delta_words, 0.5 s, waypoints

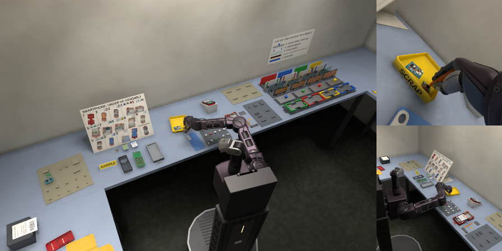R -1 1411 1384, -11 94 33, -44 -34 83, 0, tips 14 35 103, 22 47 107, 5 45 106, -9 36 47, -18 35 43. Base. Camera 2276, 1 72 70, 100 -1 0

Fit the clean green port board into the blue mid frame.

R right 2 up 8 near 3 tipaway 4 ccw 1 tipleft 2t501512495i497492497m499496498r500500500l500500500 B500500500
